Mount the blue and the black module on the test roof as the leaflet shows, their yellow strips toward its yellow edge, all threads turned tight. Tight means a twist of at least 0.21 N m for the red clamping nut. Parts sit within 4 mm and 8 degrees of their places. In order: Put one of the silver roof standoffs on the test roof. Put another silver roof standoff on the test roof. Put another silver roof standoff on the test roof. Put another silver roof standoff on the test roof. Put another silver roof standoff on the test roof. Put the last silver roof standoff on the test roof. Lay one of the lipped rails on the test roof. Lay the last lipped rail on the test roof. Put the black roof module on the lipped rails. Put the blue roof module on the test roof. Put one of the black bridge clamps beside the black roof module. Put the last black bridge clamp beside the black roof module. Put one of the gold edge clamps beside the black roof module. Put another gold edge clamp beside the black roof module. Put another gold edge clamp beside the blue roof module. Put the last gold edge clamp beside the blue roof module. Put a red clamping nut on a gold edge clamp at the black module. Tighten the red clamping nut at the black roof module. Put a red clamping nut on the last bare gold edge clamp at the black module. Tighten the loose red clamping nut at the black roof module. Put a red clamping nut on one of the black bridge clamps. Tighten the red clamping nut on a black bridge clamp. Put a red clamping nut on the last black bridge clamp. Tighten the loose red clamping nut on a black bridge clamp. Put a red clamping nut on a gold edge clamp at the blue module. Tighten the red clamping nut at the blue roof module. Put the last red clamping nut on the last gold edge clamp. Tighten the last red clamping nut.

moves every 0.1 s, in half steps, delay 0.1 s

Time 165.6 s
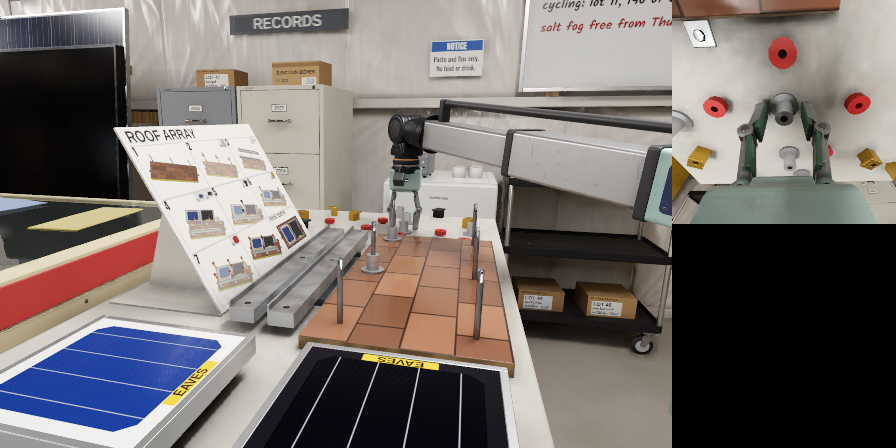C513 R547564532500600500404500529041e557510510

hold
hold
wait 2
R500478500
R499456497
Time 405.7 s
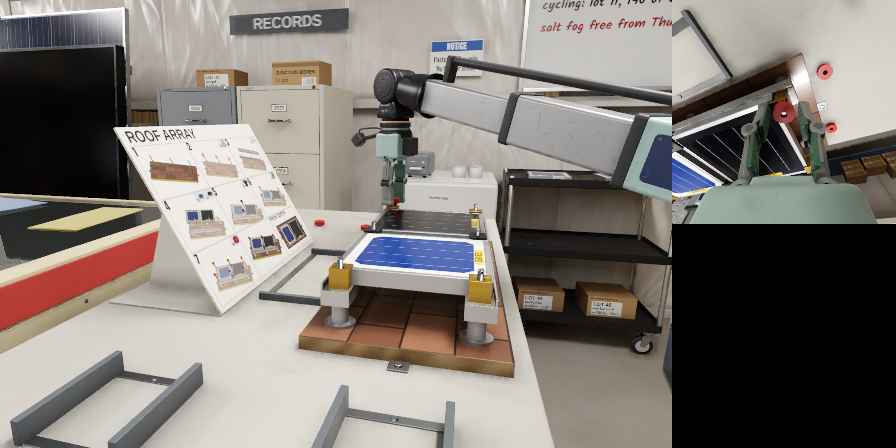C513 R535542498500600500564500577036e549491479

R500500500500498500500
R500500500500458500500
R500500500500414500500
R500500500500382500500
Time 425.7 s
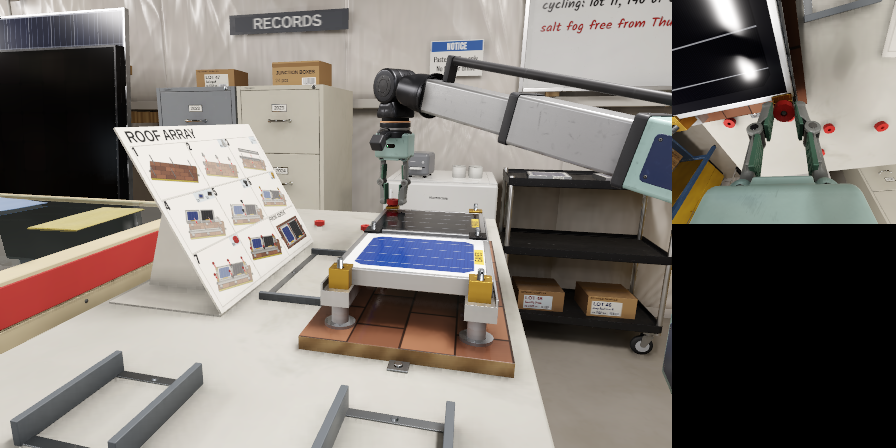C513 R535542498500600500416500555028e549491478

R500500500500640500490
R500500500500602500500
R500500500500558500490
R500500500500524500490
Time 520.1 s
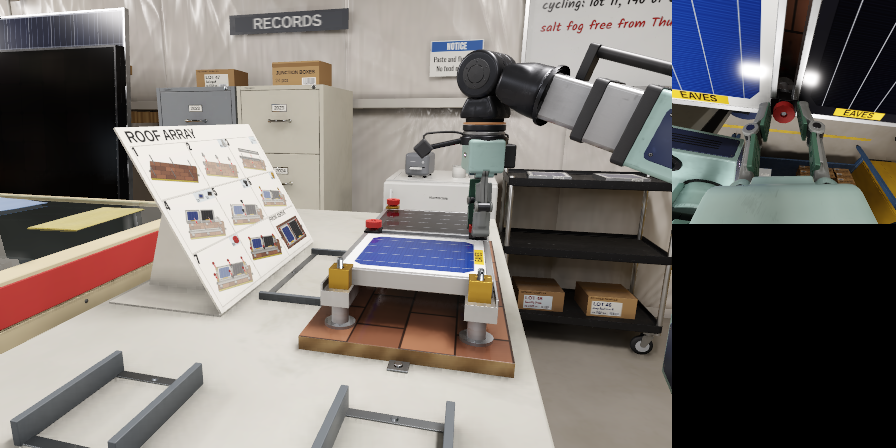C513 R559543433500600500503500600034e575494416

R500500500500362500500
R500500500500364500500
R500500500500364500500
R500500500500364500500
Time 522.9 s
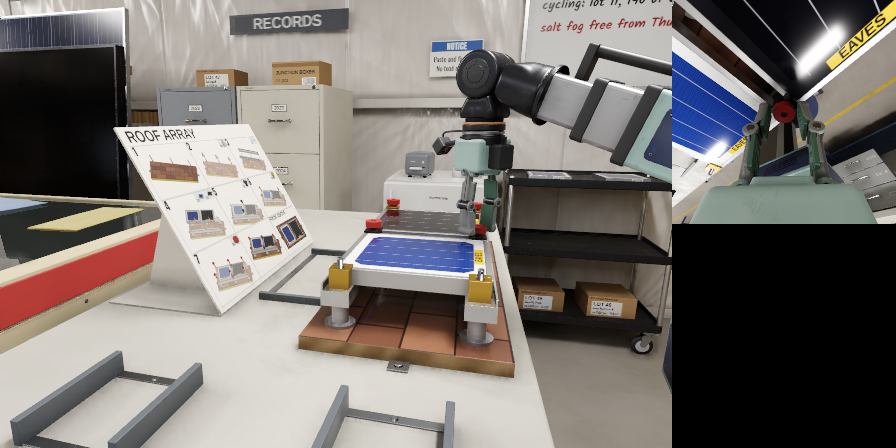C513 R559542433500600500586500551034e575494416

hold
hold
hold
hold
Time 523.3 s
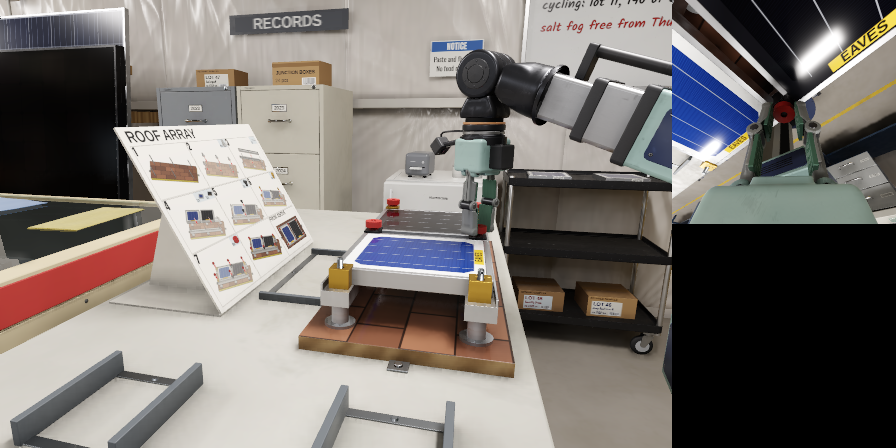C513 R559542433500600500584500554027e575494416

hold
R500500500500544500490
R500500500502588501500
R500500500502622501500
R500500500500632500500
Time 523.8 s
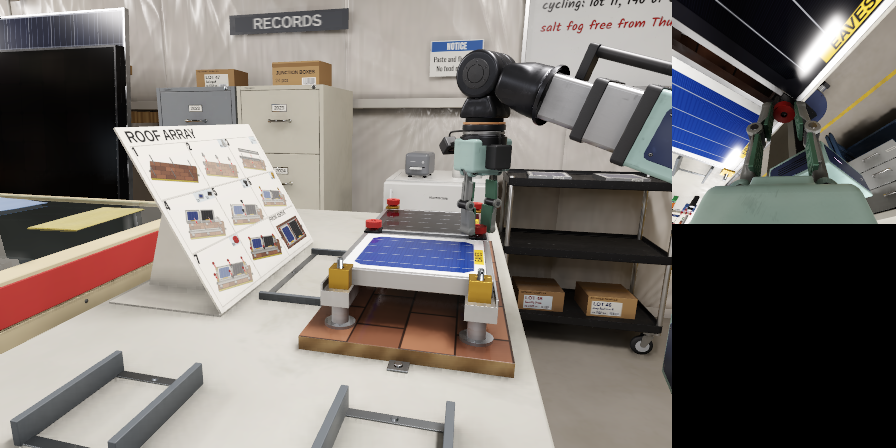C513 R559542433500600500596500528027e575494416

R500500500500636500500
R500500500500636500500
R500500500500636500500
R500500500500636500500
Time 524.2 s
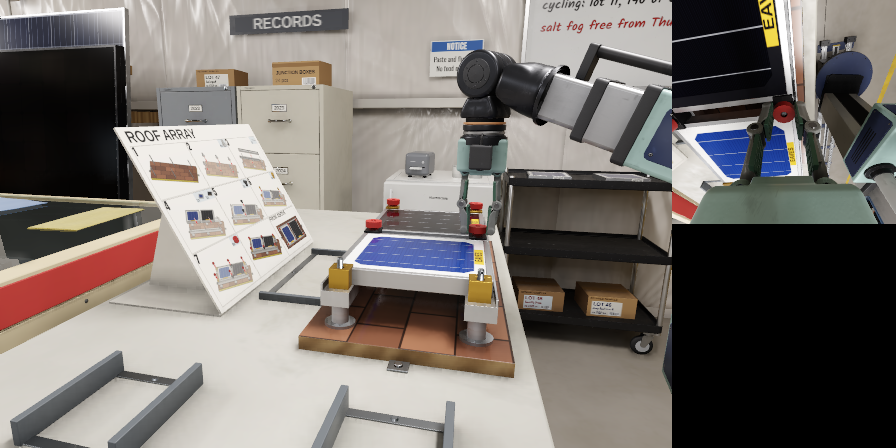C513 R559543433500600500588500453027e575494416

R500500500500636500500
R500500500500638500500
R500500500500638500500
R500500500500638500500
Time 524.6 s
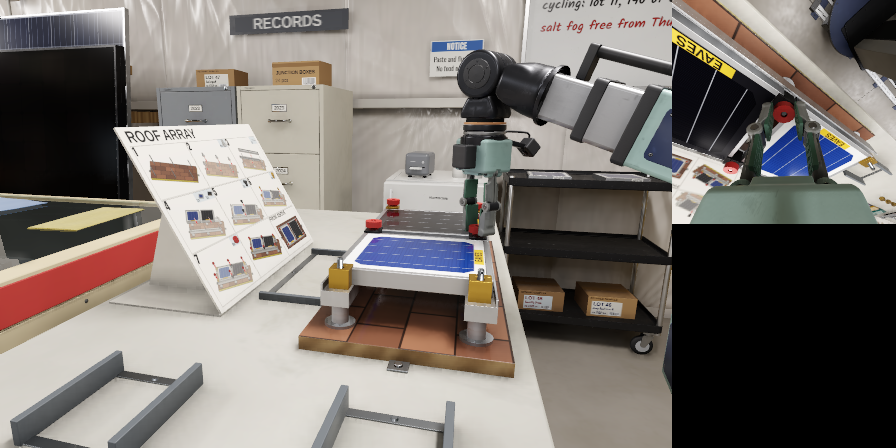C513 R559543433500600500529500404027e576494416

R500500500500636500500
R500500500500636500500
R500500500500636500500
R500500500500636500500
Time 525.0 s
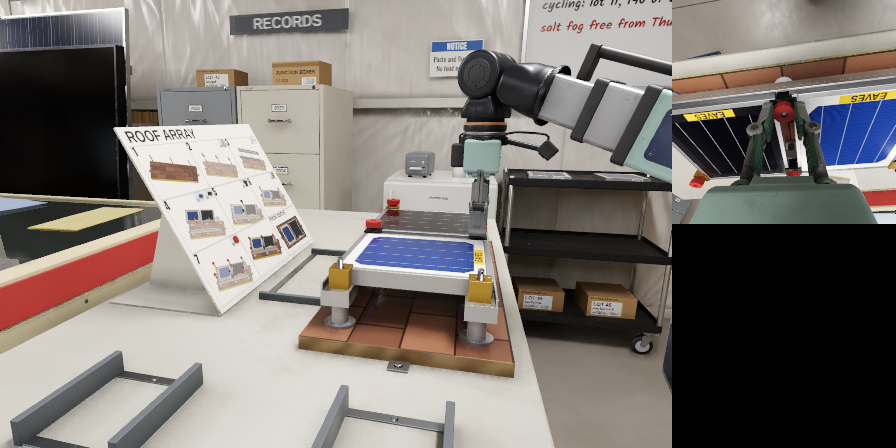C513 R559543433500600500454500411027e576494416

R499500502500636500500
R499498502500638500500
R499498502500638500500
R499498502500638500500
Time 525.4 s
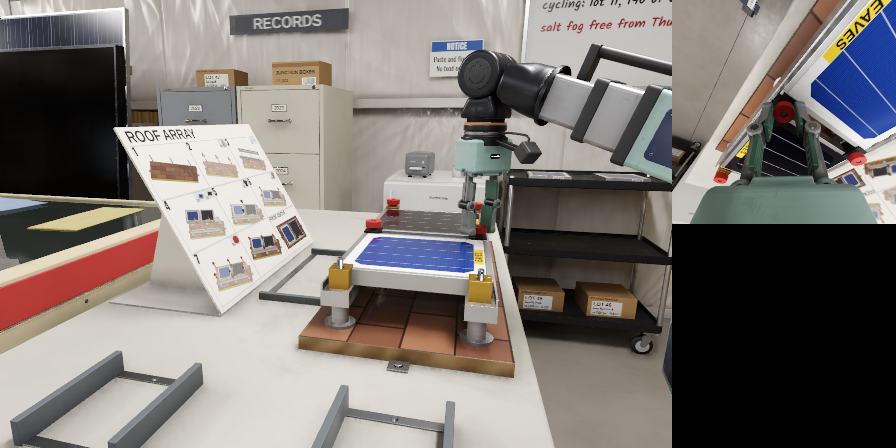C513 R559543433500600500405500470027e576494416

R499498502500636500500
R499498502500636500500
R499498502500636500500
R500498500500636500500
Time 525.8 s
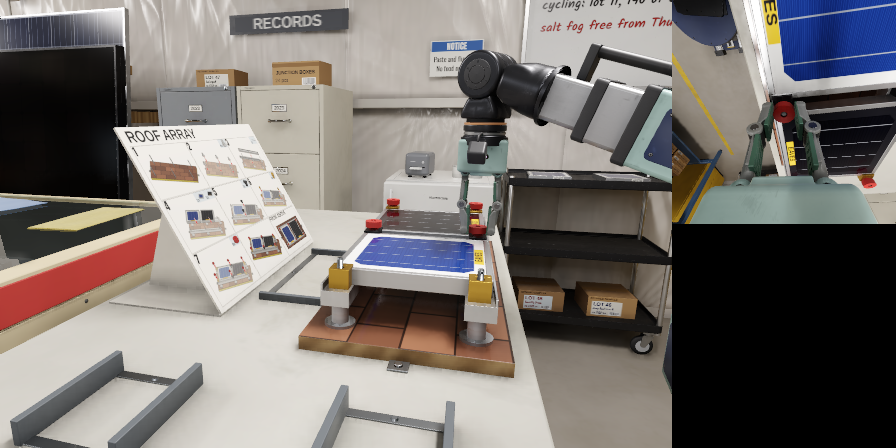C513 R559543433500600500411500546027e576494416

R500498500500638500500
R500498500500638500500
R500498500498638499500
R500498500498636499500
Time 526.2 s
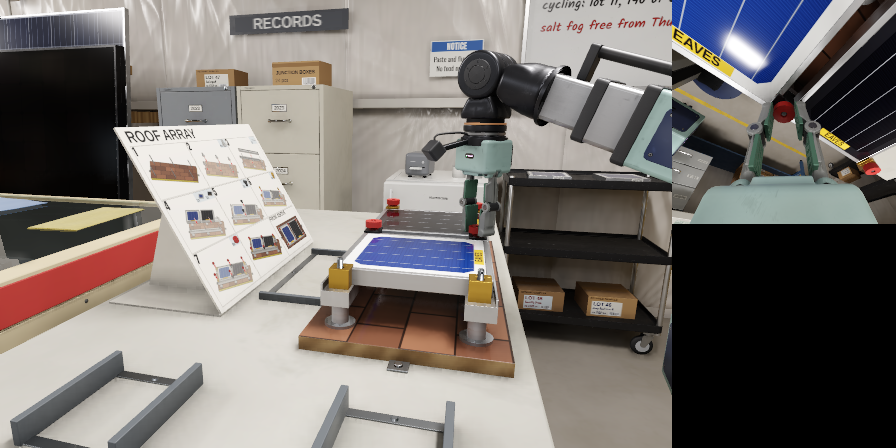C513 R559543433500600500469500595027e576494416

R500498500498636499500
R500498500500630500510
R500498500500594500507
hold
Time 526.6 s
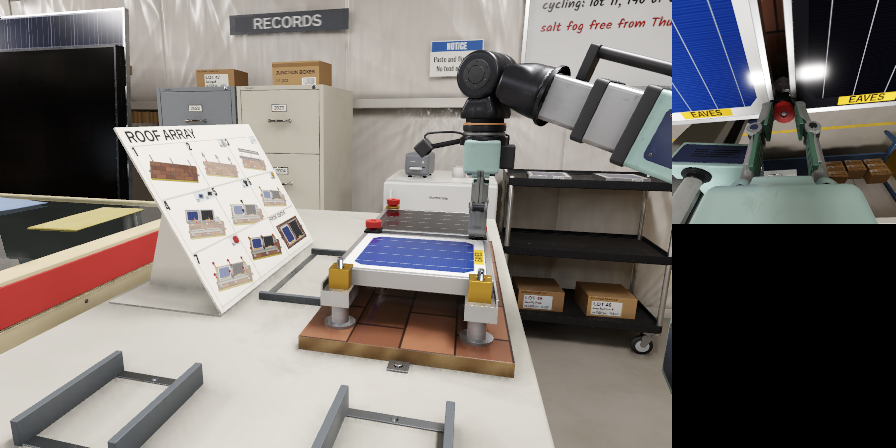C513 R559543433500600500543500590033e575494416

hold
R500500500500498500500
R500500500500454500500
R500500500500408500500
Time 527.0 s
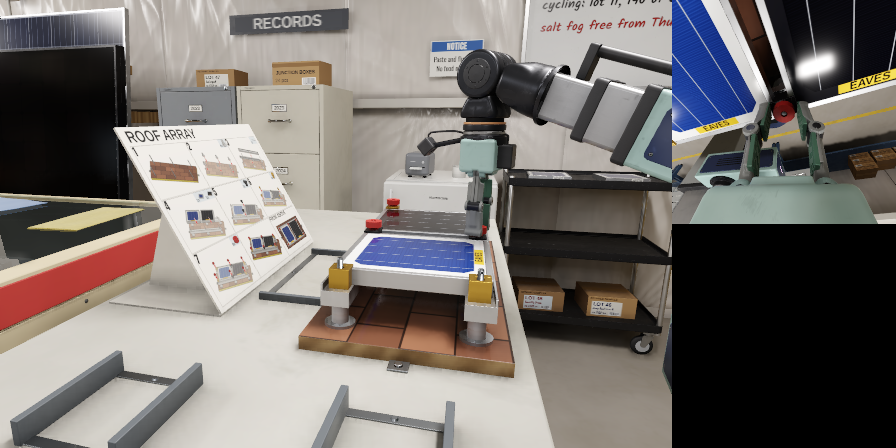C513 R559542433500600500554500584034e575494416

R500500500500374500500
R500500500500360500500
R500500500500356500500
R500500500500354500500
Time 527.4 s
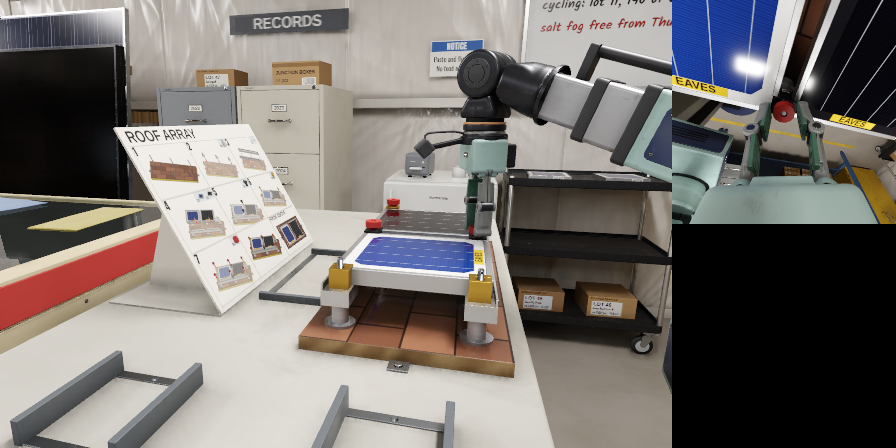C513 R559542433500600500488500599034e575494416

R500500500500354500500
R500500500500354500500
R500500500500354500500
R500500500500354500500
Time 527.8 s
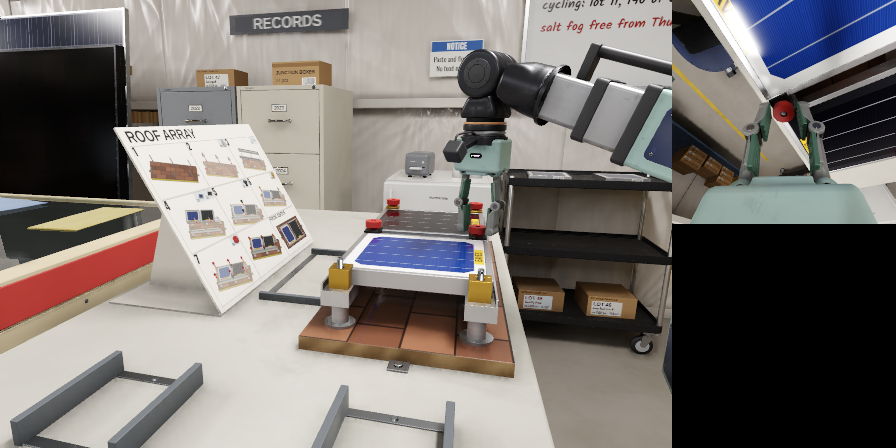C513 R559542433500600500418500558034e576494416

R500500500500354500500
R500500500500354500500
R500500500500354500500
R500500500501354498500
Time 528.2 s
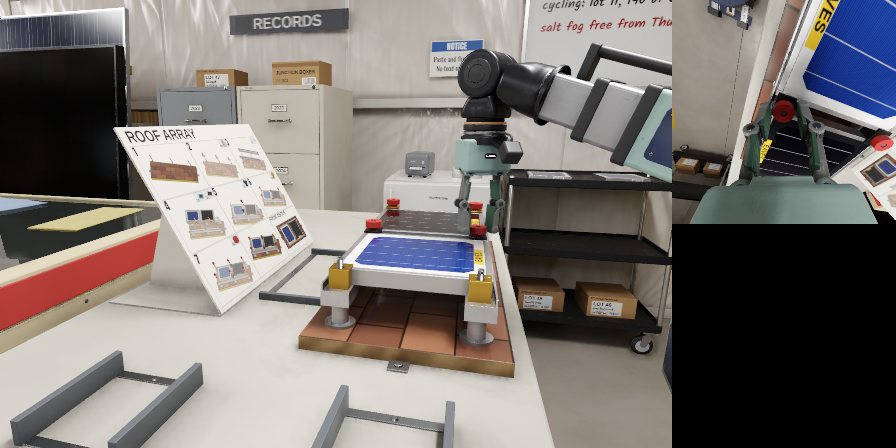C513 R559542433500600500402500478034e576494416

R500500500501354498500
R500500500500354500500
R500500500500354500500
R502500501500354500500
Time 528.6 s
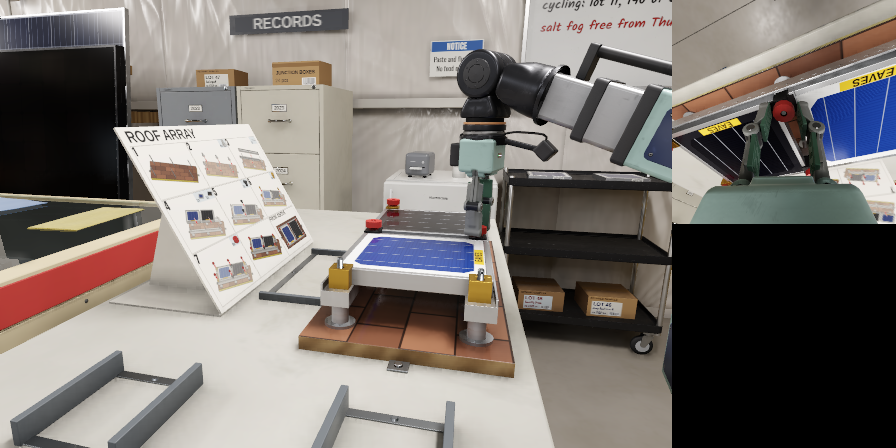C513 R559542433500600500451500413034e575494416

R500500500500352500500
R500500500500352500500
R500500500500354500500
R500500500500362500500
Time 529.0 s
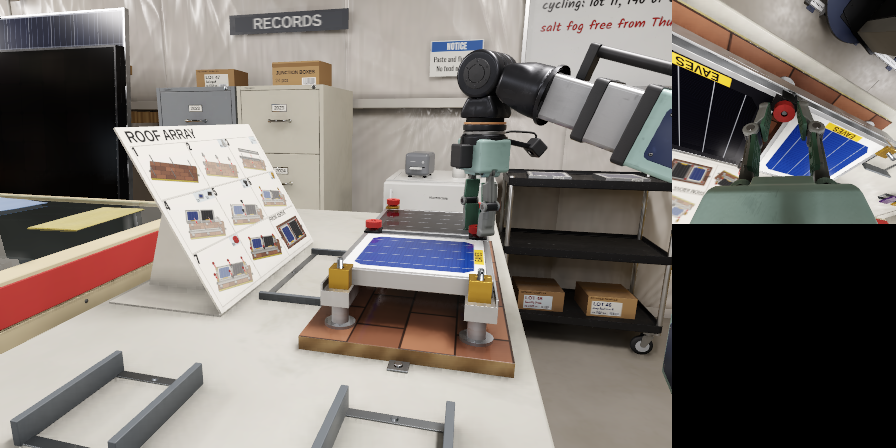C513 R559542433500600500532500405034e576494416

R500500500500400500500
hold
hold
R500500500500494500486
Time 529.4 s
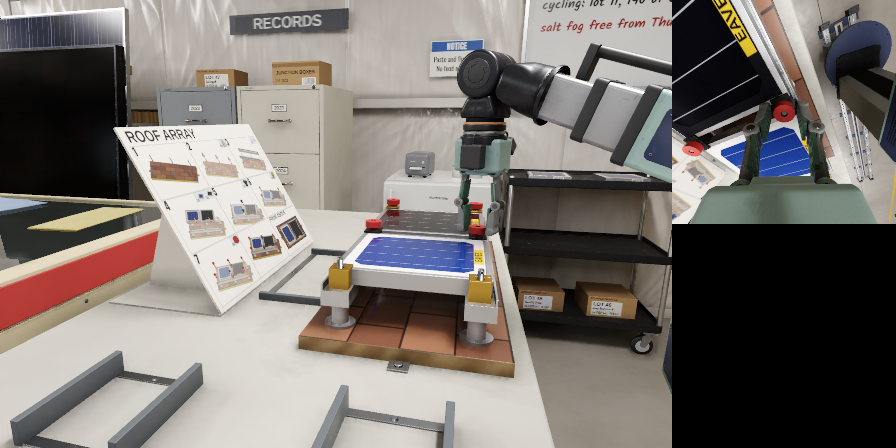C513 R559543433500600500576500435034e575494416

hold
hold
hold
hold
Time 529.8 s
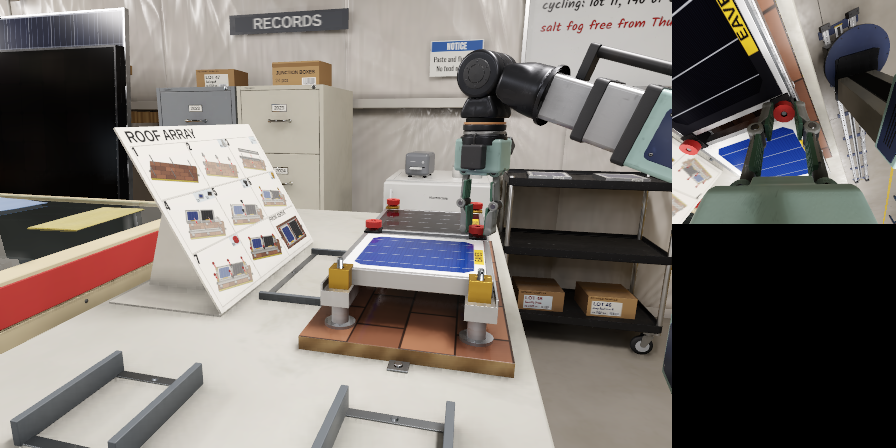C513 R559543433500600500577500436026e575494416

R500500500500500500492
hold
hold
R500500500500546500500
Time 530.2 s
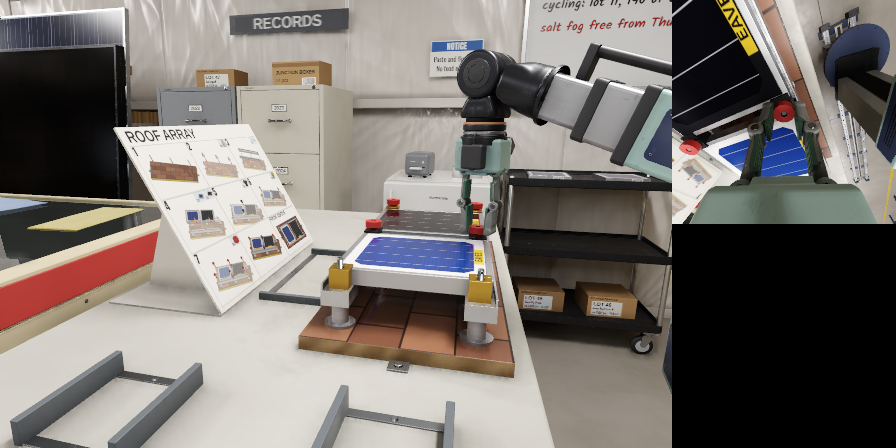C513 R559543433500600500577500436026e575494416

R500500500500592500500
R500500500500628500500
R500500500500640500504
R500500500500644500500
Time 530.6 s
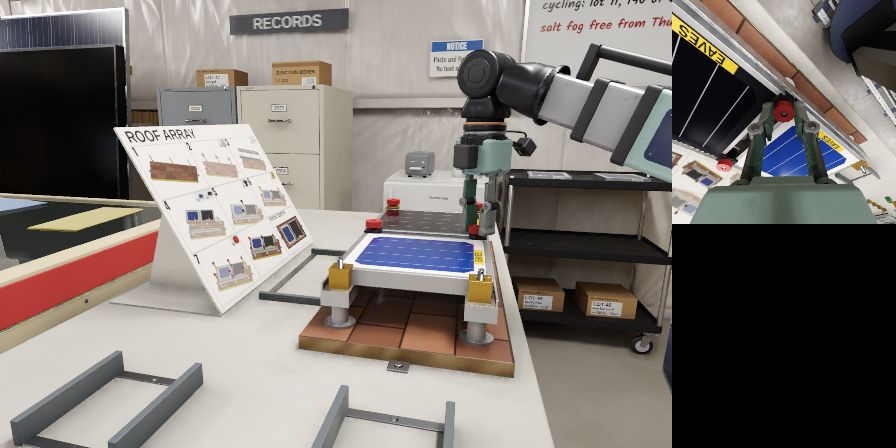C513 R559543433500600500537500407025e576494416

R500500500500646500500
R500500500500646500500
R500500500500646500500
R500500500500646500500
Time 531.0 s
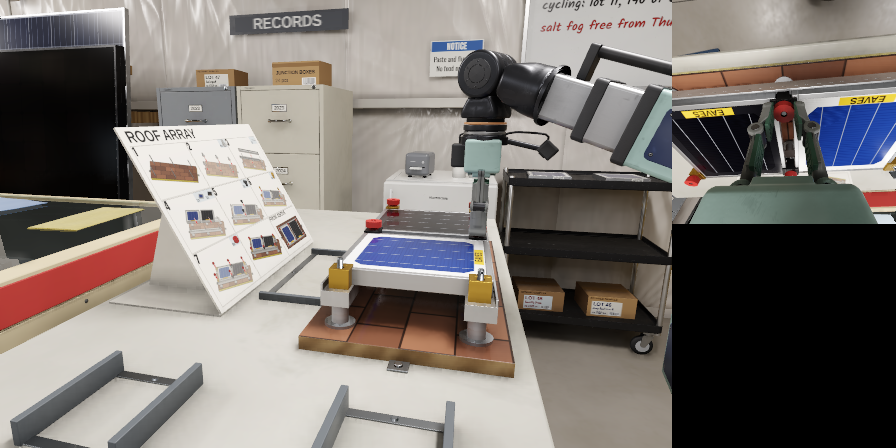C513 R559543433500600500456500410025e576494416

R500500500500646500500
R500500500500646500500
R499500502500648500500
R499500502500648500500
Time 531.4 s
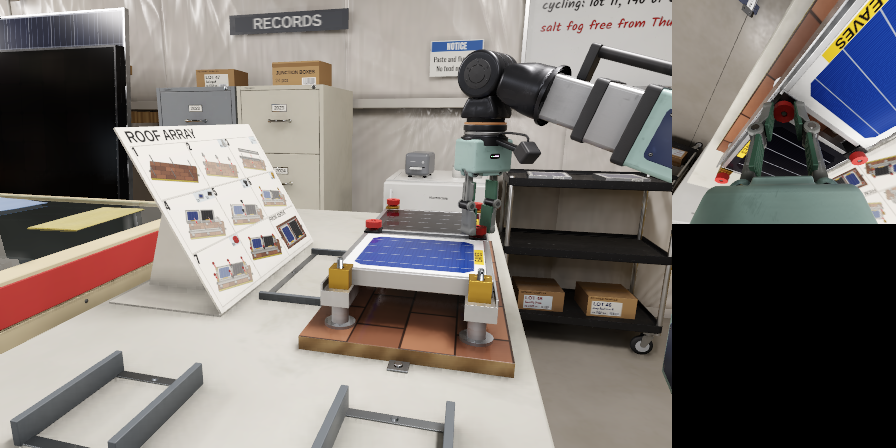C513 R559543433500600500404500471025e576494416

R500500500500648500500
R500500500500646500500
R500498500500648500500
R500498500500648500500
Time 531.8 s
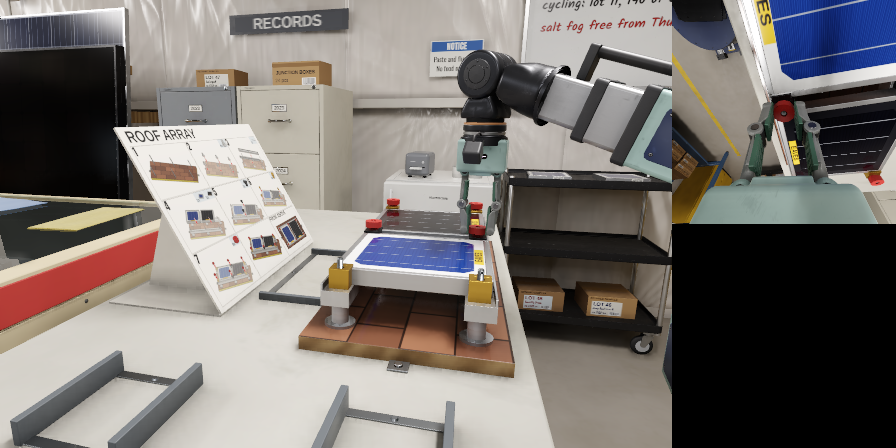C513 R559543433500600500414500551027e576494416

R500500500500642500490
R500500500500602500490
R500500500500556500490
hold
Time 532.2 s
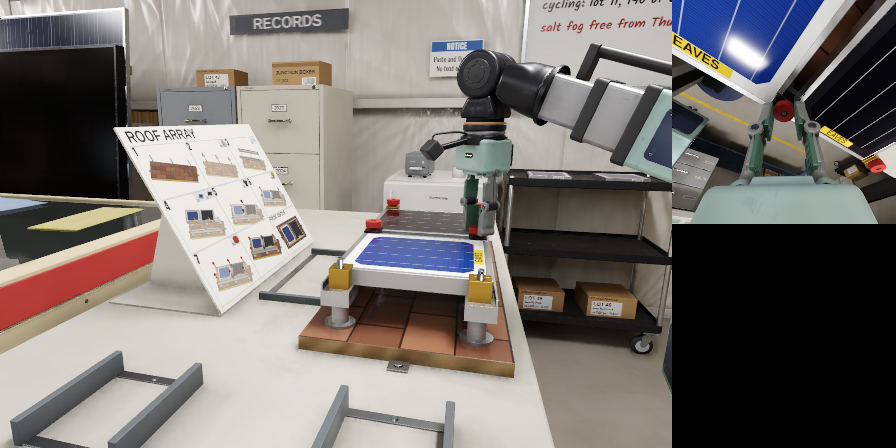C513 R559543433500600500468500595026e575494416

hold
hold
hold
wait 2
R500500500500504500518
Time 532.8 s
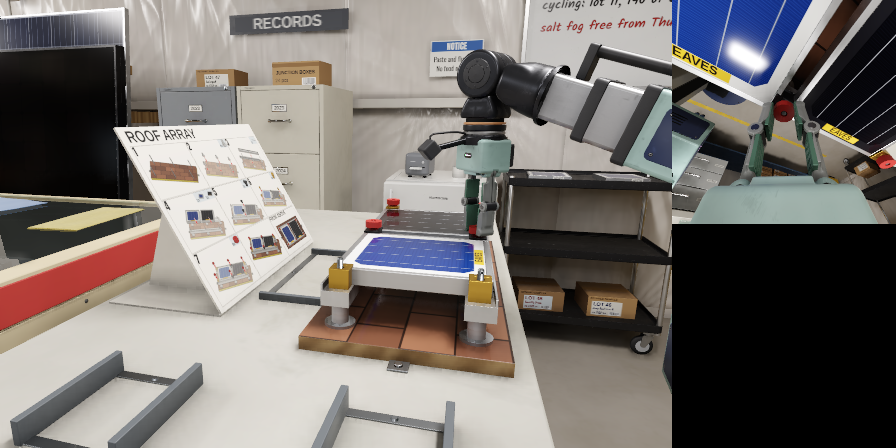C513 R559543433500600500473500596025e575494416

hold
hold
hold
R500500500500500500500
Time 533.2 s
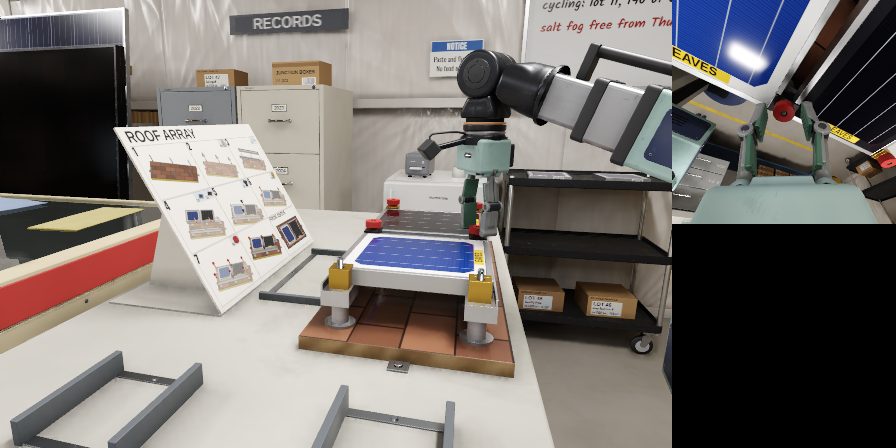C513 R559543433500600500474500597043e575494416

hold
R500490504500496500500
R498470508500488500500
R495462527500466500500
R490468551500436500500
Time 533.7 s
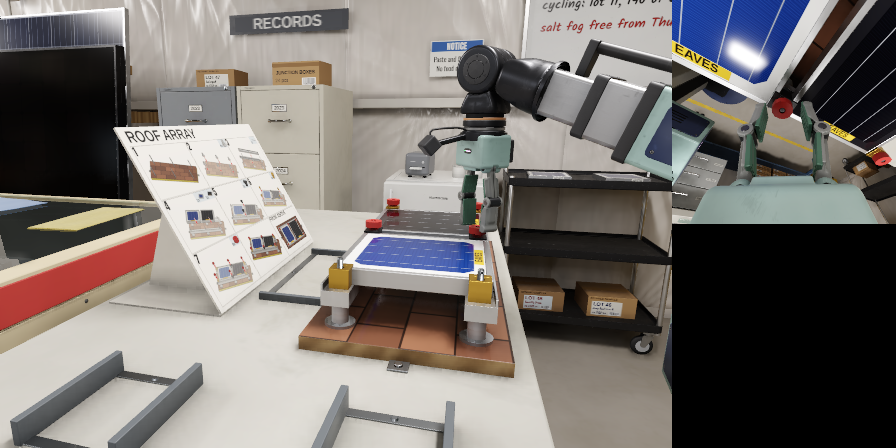C513 R559540434500600500470500595043e575492417

R484482575500406500500
R481492589500386500500
R479498597500374500500
R480500600500370500500
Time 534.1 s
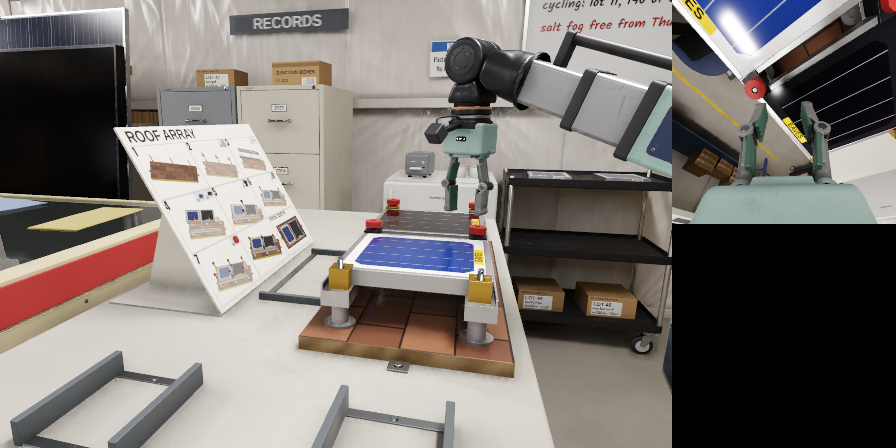C513 R557537446500600500426500568043e573488426

R479500602500368500500
R479500602500368500500
R479500602500368500500
R479502602502368501500
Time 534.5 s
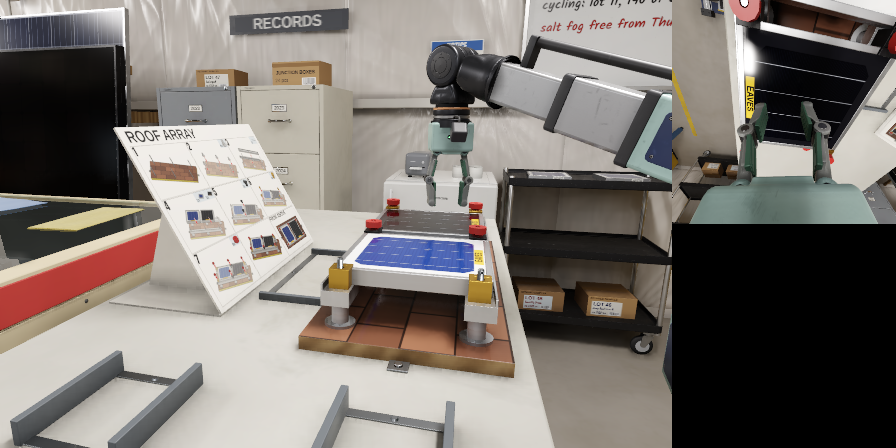C513 R553537463500600499400500499043e568488442

R480500600502368501500
R480500600502368501500
R479500602500368500500
R479500602500368500500
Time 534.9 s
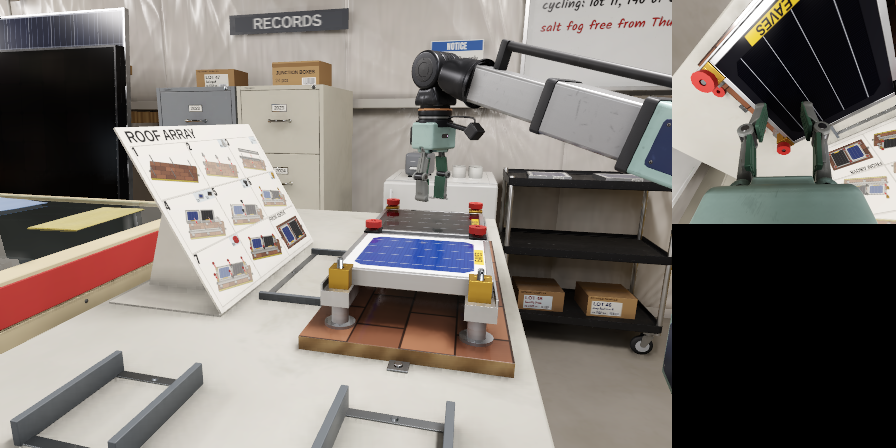C513 R550537479500600500428500431043e564487458

R479502602500368500500
R480504600502368501500
R480516600502368501500
R479534602502370501500
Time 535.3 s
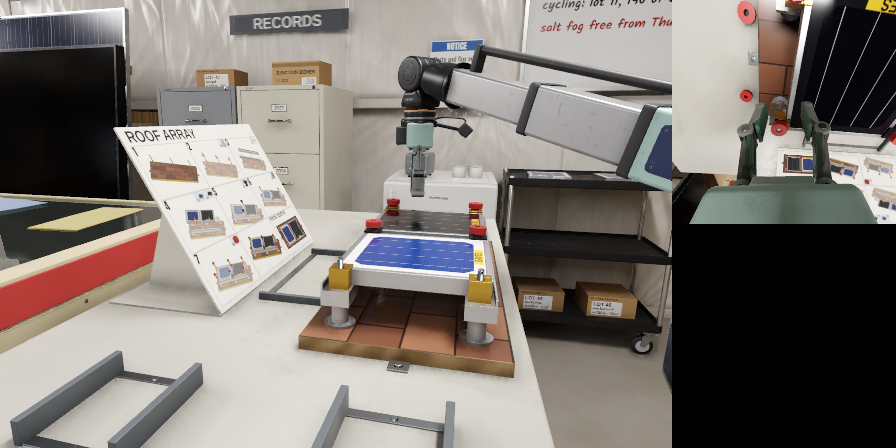C513 R546537496500600499495499400043e560487474

R480560595502376501500
R482584587500388500500
R488590568500410500500
R491576547502438501500
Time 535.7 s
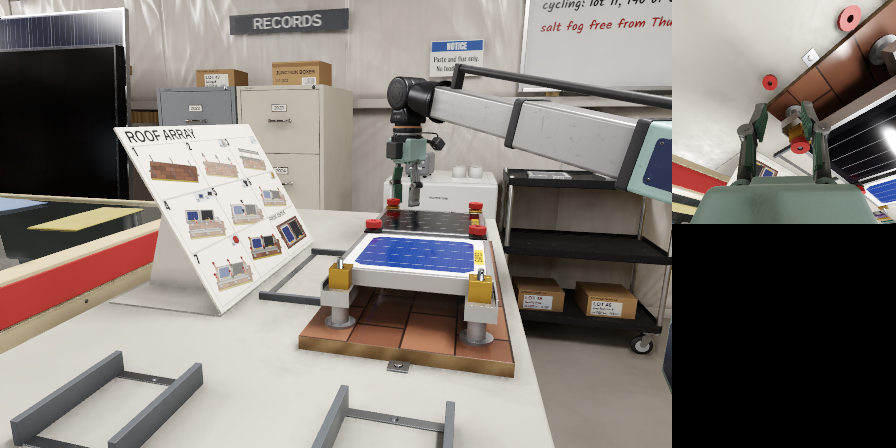C513 R543547512500600499560499420043e556493490

R493552526502462501500
R496528512502480501500
R497514505
hold
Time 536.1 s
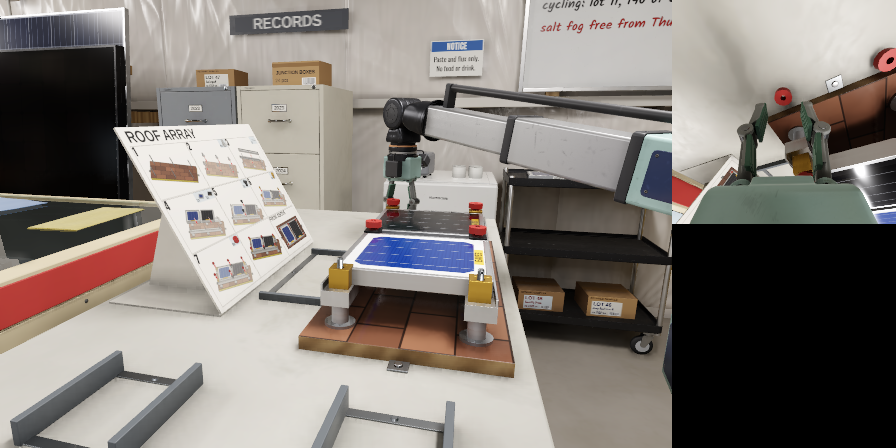C513 R542556516500600500576500435043e555503495

hold
R500500500
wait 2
R500510500
R500522500
R500540500
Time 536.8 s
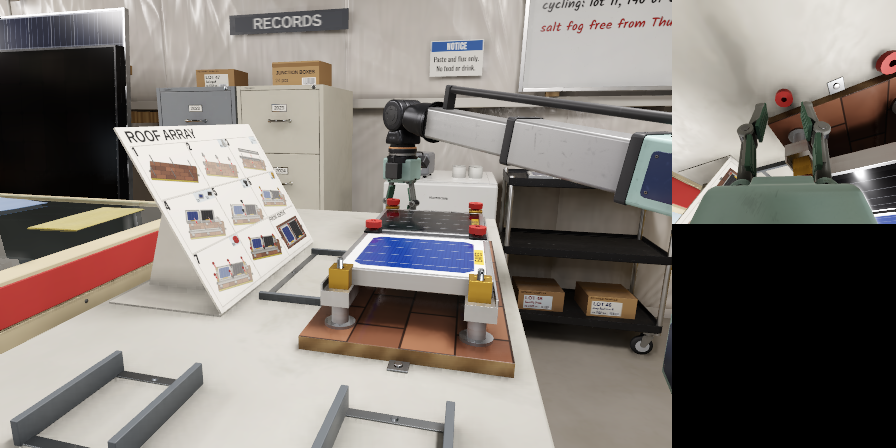C513 R542557517500600500577500436043e555503495

R500550500
R500548500
R500536500
R500520500
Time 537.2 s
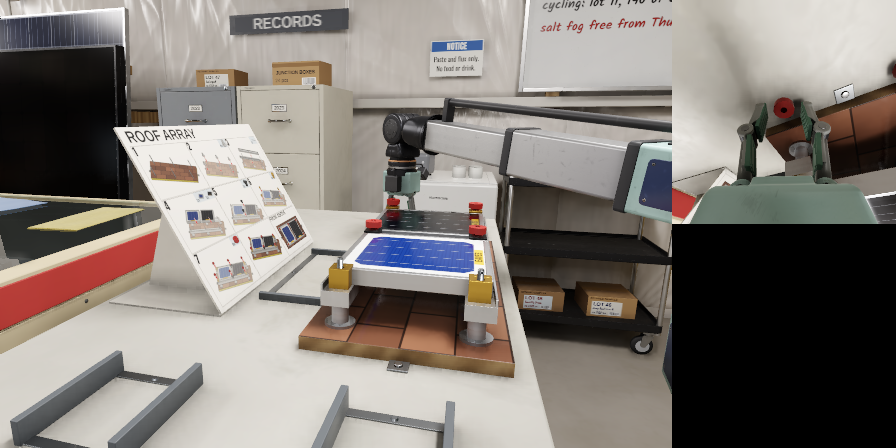C513 R542565517500600500577500436043e555510495

hold
hold
R500502500500500500472
hold
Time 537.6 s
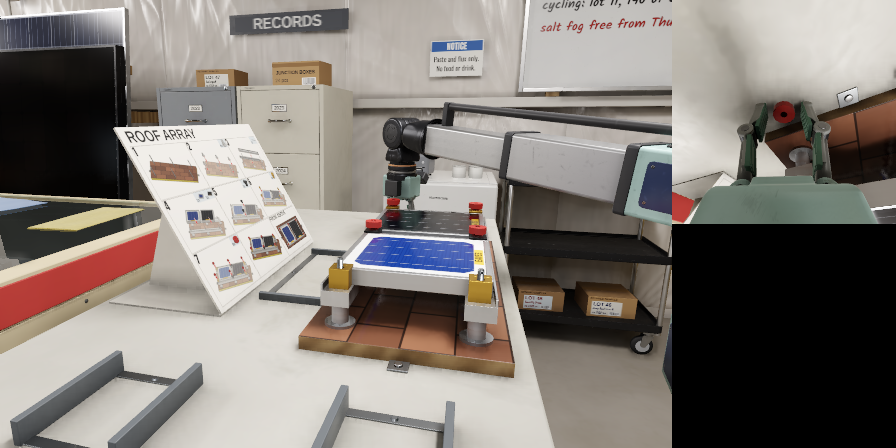C513 R542566517500600500577500436043e555512495

hold
hold
hold
hold
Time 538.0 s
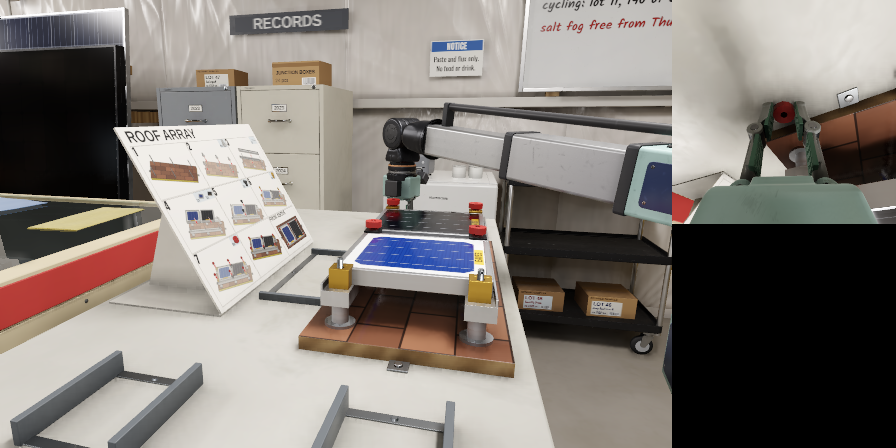C513 R542566517500600500577500436026e555512495

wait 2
R500476500
R500450500
R500410500
R499382497500498500500
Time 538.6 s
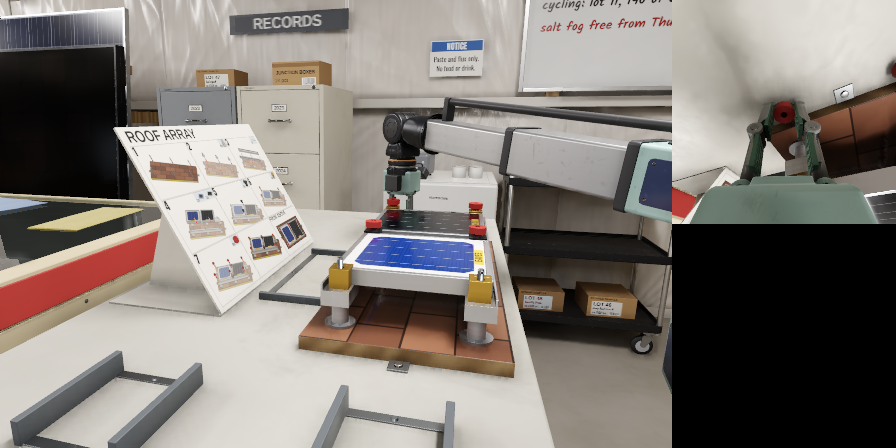C513 R542562517500600500577500436026e555509495

R494370481500492500500
R487376460500484500500
R478410425500472500500
R472448398500460500500
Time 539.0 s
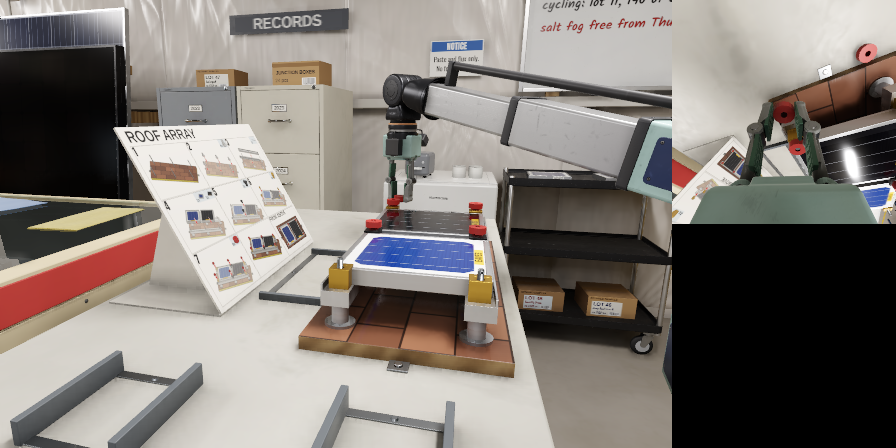C513 R541541513499600500580501440026e554492493

R467478380498452499500
R465492372498450499500
R463498371498450499500
R463502371500450500500
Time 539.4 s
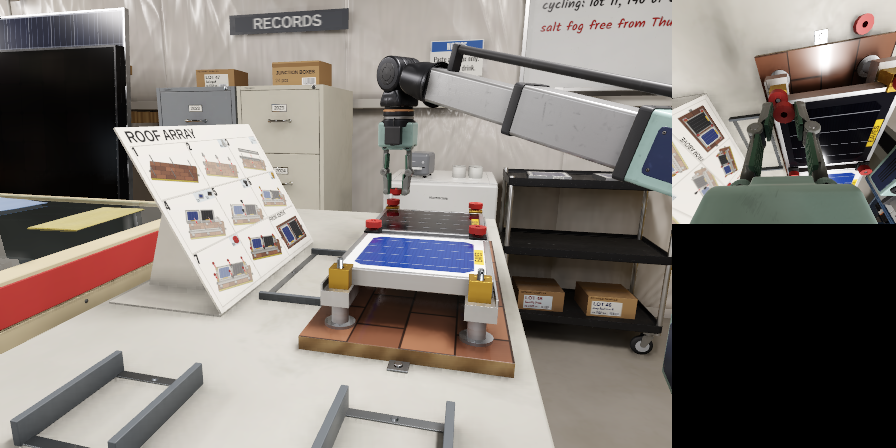C513 R535537493500600500593500463026e550486477

R463502371500450500500
R463502371500450500500
R463500371500450500500
R462500373499448502500
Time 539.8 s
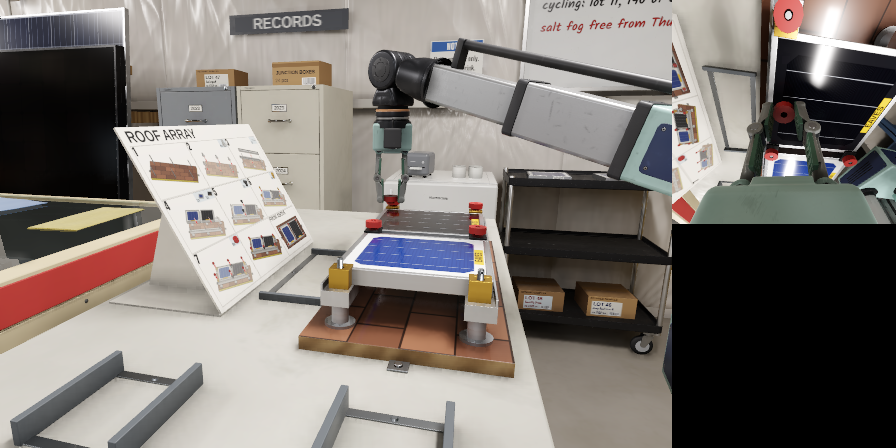C513 R529537472500600501600500491026e546487456

R464500373497448501500
R465502372497450501500
R463502371498450499500
R463500371500450500500
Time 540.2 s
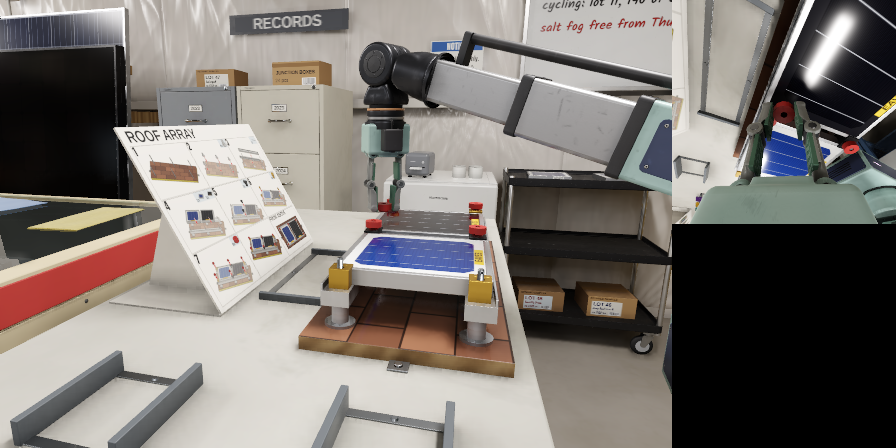C513 R523537451500600500598500521026e541487437

R463500371500450500500
R465500372499450502500
R463500371497450501500
R463500371498450499500
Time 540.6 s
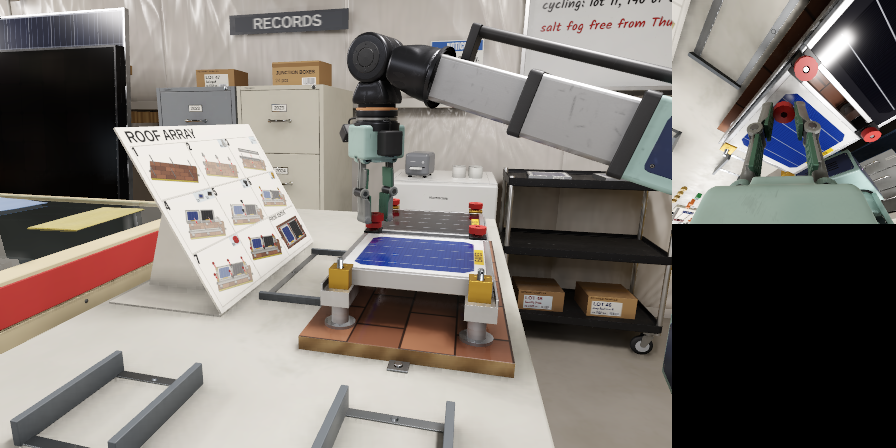C513 R517537429500600501588500548026e537488418

R463502371498448499500
R465502372500450500500
R466502374499450502500
R465500381499452502500
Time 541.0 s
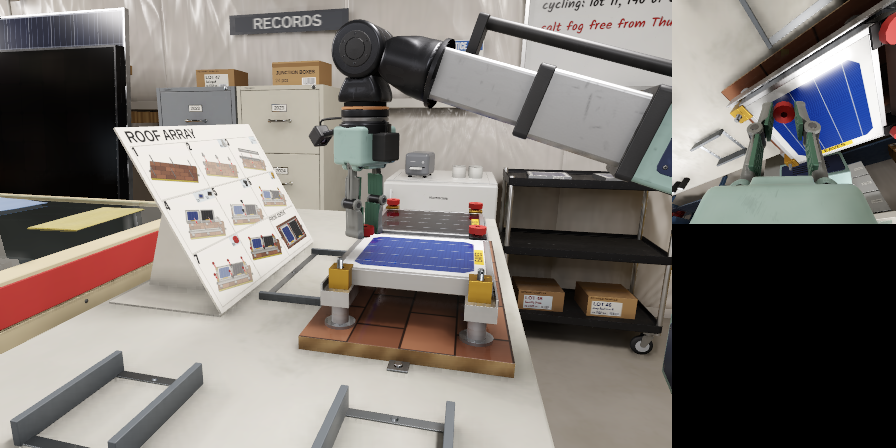C513 R511537408500600501570499571026e532488400

R471500404497462501500
R479500431498474499500
R489500461498484499500
R495500479
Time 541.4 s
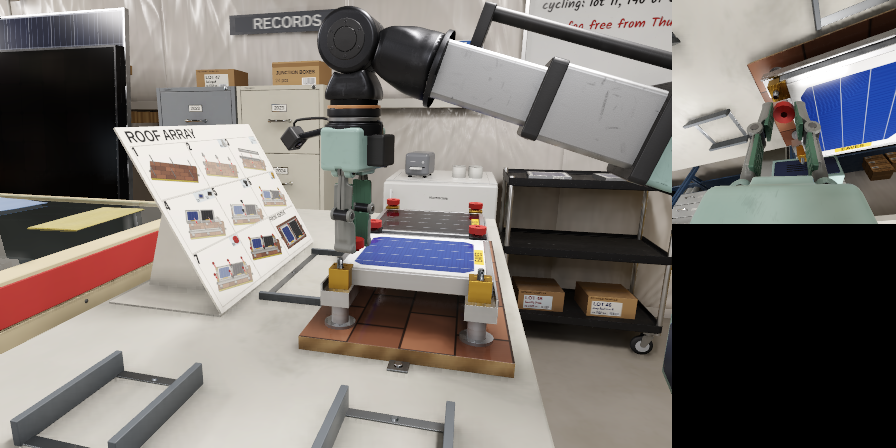C513 R506537392500600500554500584026e529488385

hold
hold
hold
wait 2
R493502505
